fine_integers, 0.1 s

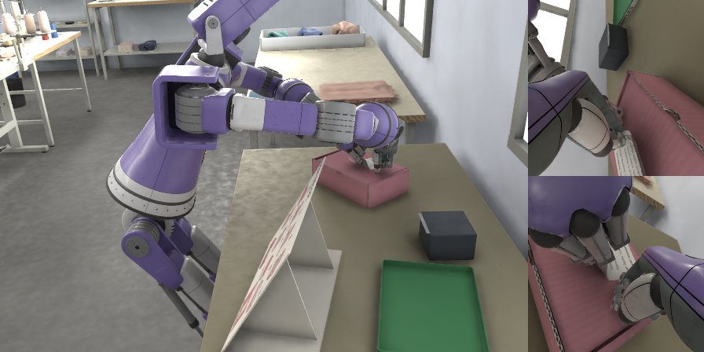R 539 91 871, -7 -1 -100, 27 96 -3, 0, tips 20 62 104, 21 43 63, 6 40 64, -10 38 59. L 490 123 912, 58 20 -79, -41 91 -7, 0, tips 12 -36 123, 19 -45 124, 7 -45 62, -10 -43 56. Base. Camera 246 -1370 1579, -3 90 -43, 100 1 -5
53927,9052,87127,-4267,-30413,262,0,2036,6224,10382,2081,4256,6313,558,4009,6421,-971,3768,5899,49049,12343,91172,-5529,24145,935,0,1241,-3593,12342,1872,-4491,12354,657,-4474,6245,-1026,-4310,5578,0,0,0

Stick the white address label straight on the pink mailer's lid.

53719,8869,85738,-4220,-30397,632,0,1733,5396,11262,2089,4153,6421,561,3934,6469,-969,3776,5901,49070,12173,91574,-5702,24096,1117,0,1541,-4991,11842,1983,-3207,11709,655,-4476,6236,-1027,-4313,5570,-1,5,3
